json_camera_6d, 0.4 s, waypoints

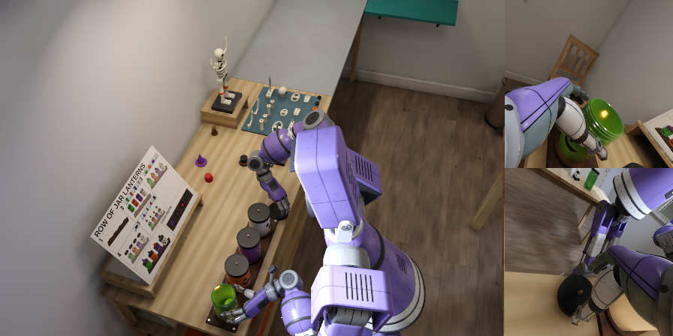R 107 146 1813, 6 64 77, 64 56 -52, 87, tips 15 -4 125, 21 97 126, 4 98 126, -12 95 122. L -76 456 1503, -85 3 53, 34 -74 58, 96, tips 15 8 124, 21 -103 125, 4 -102 125, -13 -102 122. Base. Camera 1552, -6 -64 -77
{"right": {"position": [0.107, 0.146, 1.813], "rotation": [0.762, -0.526, 0.377, 0.644, 0.561, -0.520], "gripper": 0.087, "thumb": [0.015, -0.004, 0.125], "index": [0.021, 0.097, 0.126], "middle": [0.004, 0.098, 0.126], "ring": [-0.012, 0.095, 0.122]}, "left": {"position": [-0.076, 0.456, 1.503], "rotation": [-0.405, -0.676, -0.616, 0.342, -0.736, 0.584], "gripper": 0.096, "thumb": [0.015, 0.008, 0.124], "index": [0.021, -0.103, 0.125], "middle": [0.004, -0.102, 0.125], "ring": [-0.013, -0.102, 0.122]}, "base": [0.000, 0.000, 0.000]}

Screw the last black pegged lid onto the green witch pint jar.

{"right": {"position": [0.108, 0.146, 1.814], "rotation": [0.763, -0.522, 0.381, 0.644, 0.564, -0.516], "gripper": 0.096, "thumb": [0.015, -0.012, 0.123], "index": [0.021, 0.106, 0.124], "middle": [0.004, 0.106, 0.126], "ring": [-0.012, 0.107, 0.122]}, "left": {"position": [-0.100, 0.481, 1.547], "rotation": [-0.402, -0.676, -0.617, 0.341, -0.736, 0.584], "gripper": 0.096, "thumb": [0.015, 0.008, 0.124], "index": [0.021, -0.103, 0.126], "middle": [0.004, -0.103, 0.125], "ring": [-0.013, -0.103, 0.122]}, "base": [0.000, 0.000, 0.000]}
